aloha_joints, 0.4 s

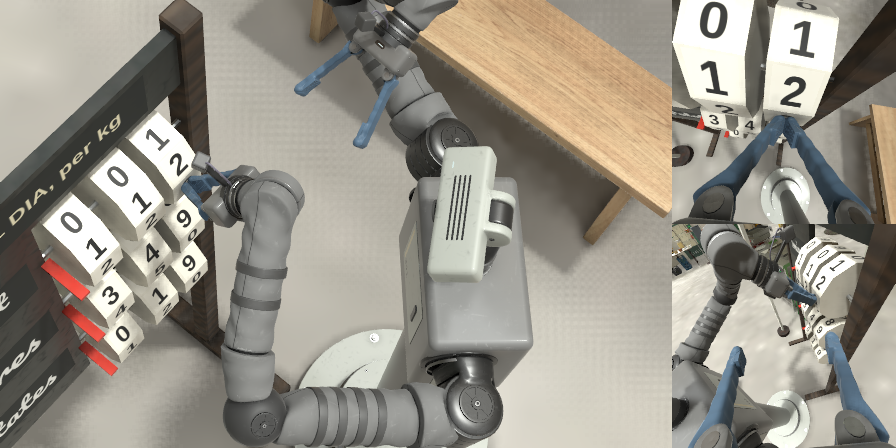R joints 109 59 -17 127 -102 126 8, 262 -205 1428, 60 60 -53, 66 -75 -10, 124. L joints 105 8 -57 98 -143 118 9, 490 -120 1324, 51 -44 -74, -65 -76 0, 0. Camera 416 667 3048, -9 -38 -92, -100 3 8
[1.830, 0.141, -0.988, 1.717, -2.493, 2.062, 0.155, 0.00, 1.899, 1.022, -0.301, 2.217, -1.781, 2.196, 0.135, 1.00]

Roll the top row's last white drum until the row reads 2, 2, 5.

[1.931, 0.082, -0.984, 1.515, -2.445, 2.051, 0.062, 0.00, 1.894, 1.026, -0.299, 2.216, -1.781, 2.195, 0.131, 1.00]
